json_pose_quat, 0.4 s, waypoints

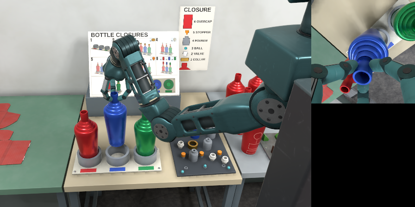R 499 347 284, 11 12 -99, -98 -12 -13, 20, tips 0 -18 151, 17 10 151, -16 9 152. Base. Camera -422 391 839, 82 -18 -54, -19 -98 2
{"arm": {"position": [0.499, 0.347, 0.284], "rotation": [0.084, -0.748, 0.658, -0.001], "gripper": 0.020, "thumb": [0.000, -0.018, 0.151], "index": [0.017, 0.010, 0.151], "middle": [-0.016, 0.009, 0.152]}, "base": [0.000, 0.000, 0.000]}

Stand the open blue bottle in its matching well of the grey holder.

{"arm": {"position": [0.471, 0.348, 0.281], "rotation": [0.079, -0.751, 0.655, 0.002], "gripper": 0.032, "thumb": [0.000, 0.017, 0.128], "index": [-0.023, -0.013, 0.115], "middle": [0.026, -0.016, 0.112]}}
